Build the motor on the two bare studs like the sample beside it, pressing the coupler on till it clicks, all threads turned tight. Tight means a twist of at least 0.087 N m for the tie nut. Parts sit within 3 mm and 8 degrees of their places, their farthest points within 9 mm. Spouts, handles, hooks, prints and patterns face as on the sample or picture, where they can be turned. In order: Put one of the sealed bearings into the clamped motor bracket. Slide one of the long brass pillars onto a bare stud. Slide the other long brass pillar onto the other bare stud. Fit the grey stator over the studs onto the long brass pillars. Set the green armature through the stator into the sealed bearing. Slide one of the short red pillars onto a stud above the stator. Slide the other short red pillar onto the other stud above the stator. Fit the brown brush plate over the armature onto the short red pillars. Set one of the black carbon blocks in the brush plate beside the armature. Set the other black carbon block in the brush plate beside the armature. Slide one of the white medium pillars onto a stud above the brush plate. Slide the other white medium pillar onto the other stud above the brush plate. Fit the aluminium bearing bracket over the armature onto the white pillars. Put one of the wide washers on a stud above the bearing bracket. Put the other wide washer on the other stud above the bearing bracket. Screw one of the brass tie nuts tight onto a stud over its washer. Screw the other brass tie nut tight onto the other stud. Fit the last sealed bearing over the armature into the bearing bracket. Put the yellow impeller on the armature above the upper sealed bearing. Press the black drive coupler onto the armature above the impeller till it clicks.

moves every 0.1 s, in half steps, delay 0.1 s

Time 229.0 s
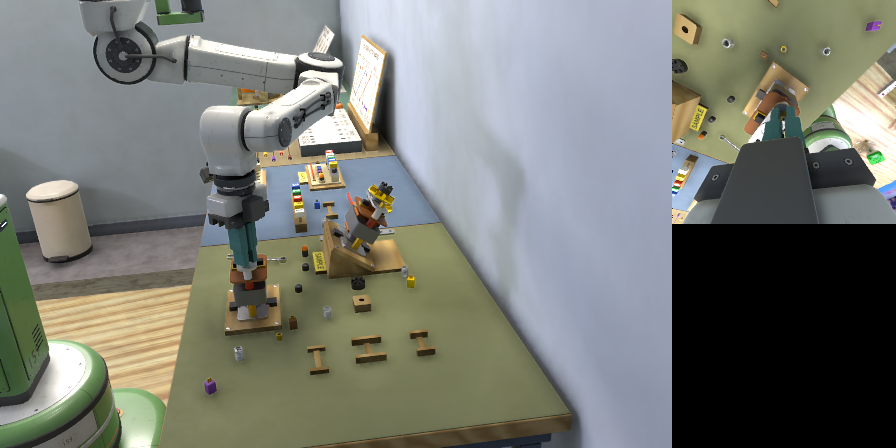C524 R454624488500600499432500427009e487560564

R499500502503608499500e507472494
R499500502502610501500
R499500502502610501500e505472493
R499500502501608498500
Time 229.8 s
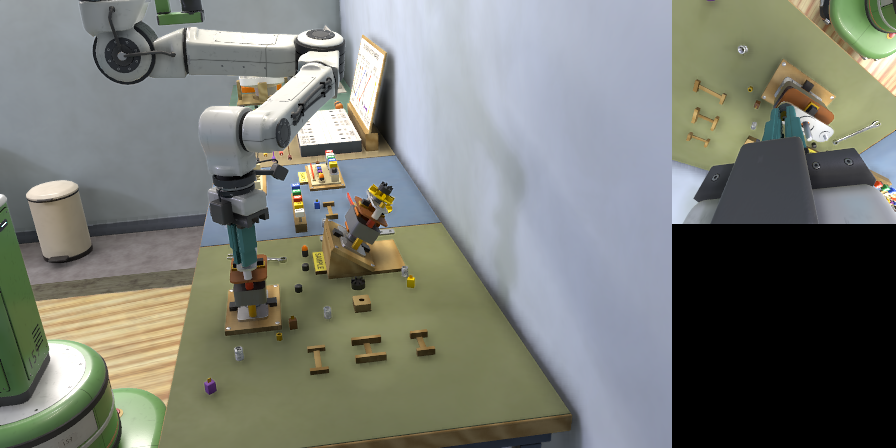C524 R454624488500600499430500571009e489550561

R499500502501608498500e501480492
R499500502501608498500
R500500500500608500500
R500500500502610501500e502482494
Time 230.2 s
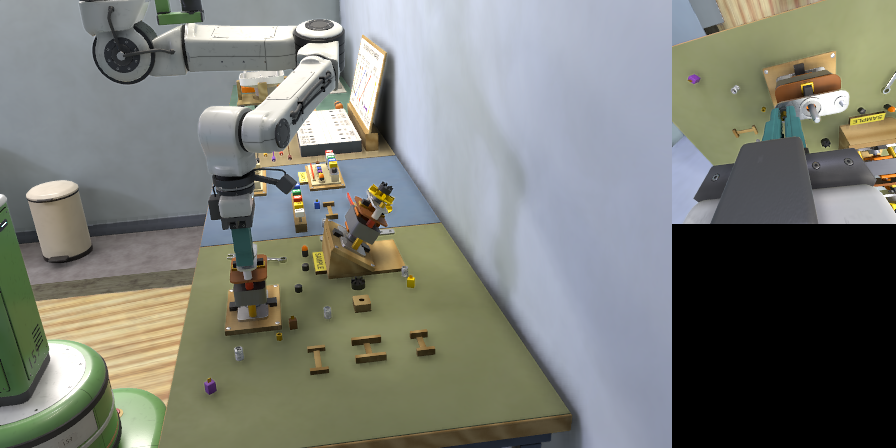C524 R453624488500600500502500600009e489546560

R500500500500610500500
R500500500500608500500e502480494
R500500500500608500500
R500500500500608500500
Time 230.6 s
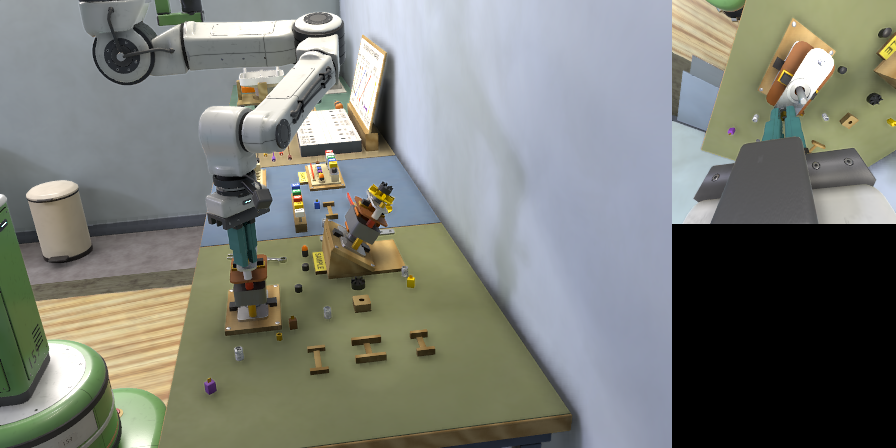C524 R454624488500600500574500567009e489542559

R500500500500600500510e499484491
R500500500500564500507
hold
R500500500500504500500
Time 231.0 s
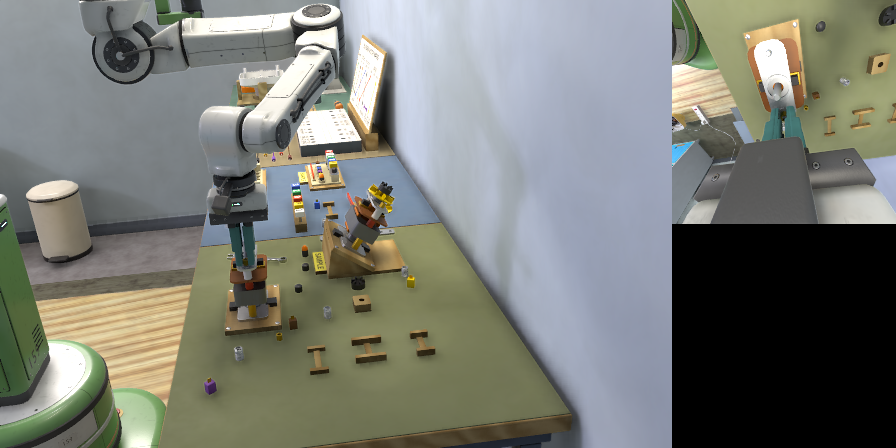C524 R454624488500600500600500507009e489539558

hold
hold
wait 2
R500498500500454500500
R500498500500410500500
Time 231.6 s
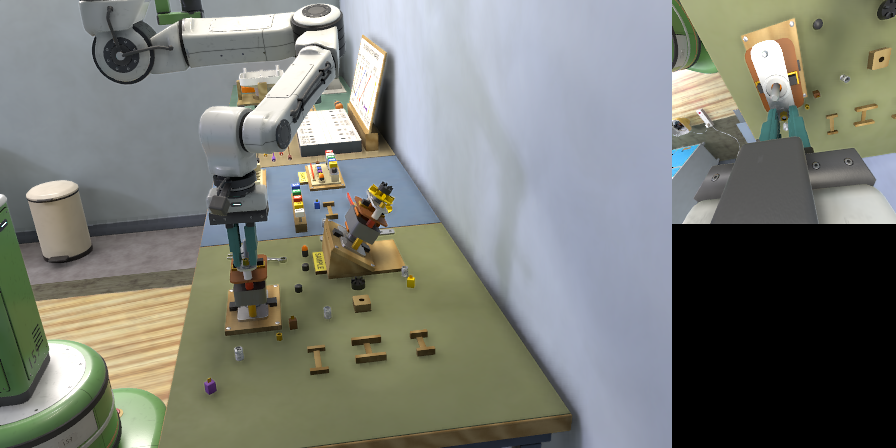C524 R454624488500600500600500505016e489539558

R500500500500394500500e501512503
R498500499500392500500
R498500499500392500500
R500500500500392500500e500516506
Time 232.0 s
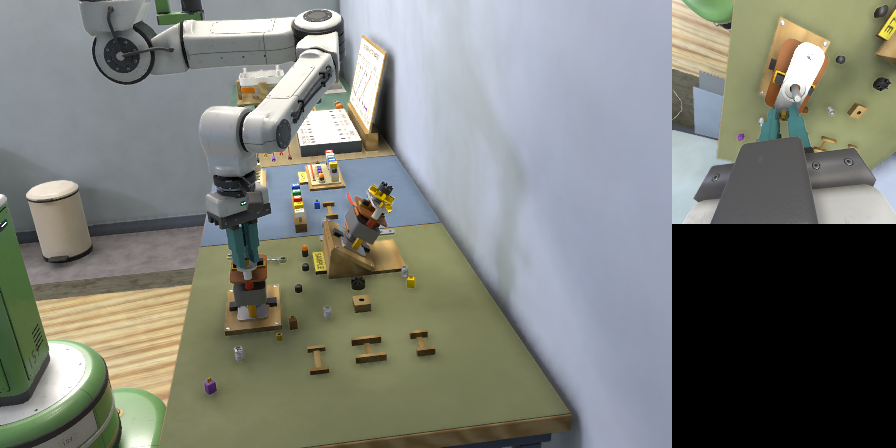C524 R453624488500600500564500577016e489543559

R502500501501392498500
R500498500501392498500e500514504
R500500500500392500500
R500498500500390500500e500516506
